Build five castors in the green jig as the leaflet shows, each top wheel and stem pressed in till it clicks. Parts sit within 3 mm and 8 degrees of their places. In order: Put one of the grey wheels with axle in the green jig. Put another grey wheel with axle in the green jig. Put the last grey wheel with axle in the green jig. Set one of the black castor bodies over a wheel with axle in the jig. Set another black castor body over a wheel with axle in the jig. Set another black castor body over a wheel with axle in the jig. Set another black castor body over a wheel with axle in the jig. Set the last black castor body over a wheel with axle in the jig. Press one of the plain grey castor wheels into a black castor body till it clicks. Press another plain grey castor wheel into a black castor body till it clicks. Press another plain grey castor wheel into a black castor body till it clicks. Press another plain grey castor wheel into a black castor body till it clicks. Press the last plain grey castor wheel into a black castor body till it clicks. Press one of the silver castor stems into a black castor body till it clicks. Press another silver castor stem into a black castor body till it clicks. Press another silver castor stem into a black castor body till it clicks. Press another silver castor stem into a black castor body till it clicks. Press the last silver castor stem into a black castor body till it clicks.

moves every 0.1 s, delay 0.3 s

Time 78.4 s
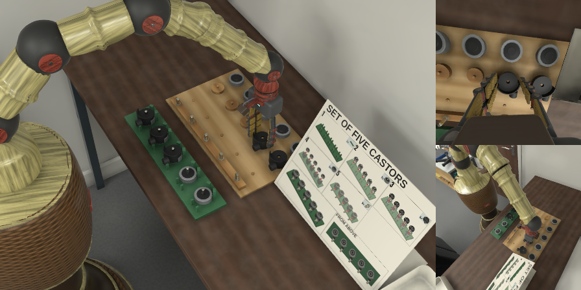C551 R535865558500600500566500424054e462726527

R499493499
R499486499
R497474498
R492467495
R478469486
R462479476
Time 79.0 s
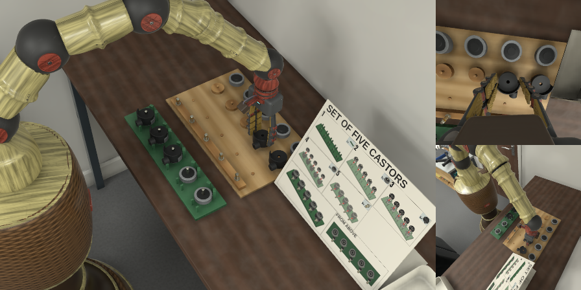C551 R535861558500600500566500424054e461723527

R452489470
R451493469
R451496469
R451497470
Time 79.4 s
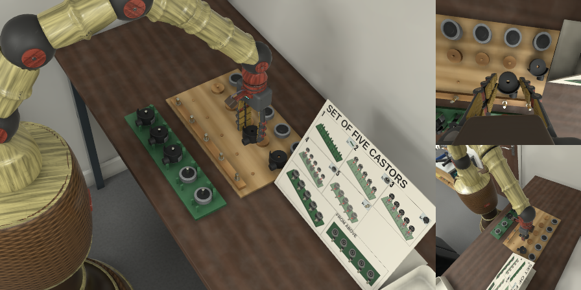C551 R522852551501600501565500424054e451709521

R451496470
R451495469
R452495470
R455497472
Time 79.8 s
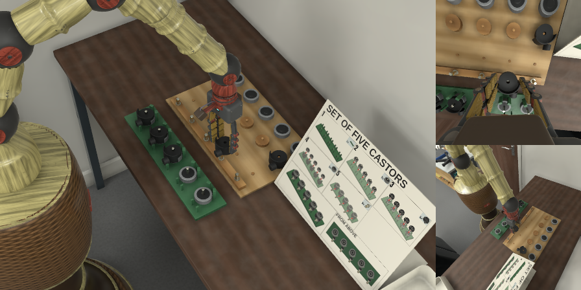C551 R503851538501600500565500424054e441699515

R464501478
R475505484
R486509490
R493510495500500500500
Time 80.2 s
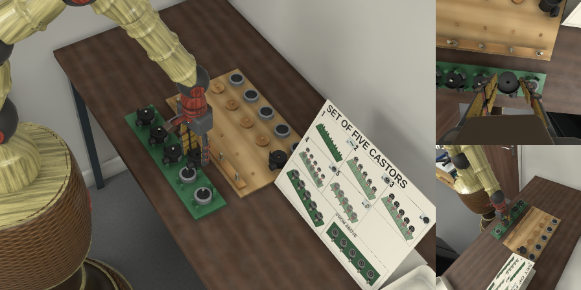C551 R485850528501600501566500424054e432692510

R498507498
R499503499
hold
hold
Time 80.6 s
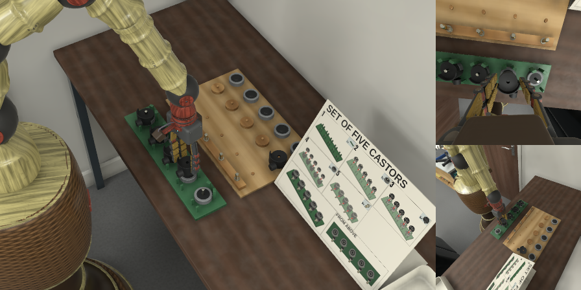C551 R481855525500600500566500424054e433694509

R499501499
R499504499500501501500
R499506499
R500507499
R499510499
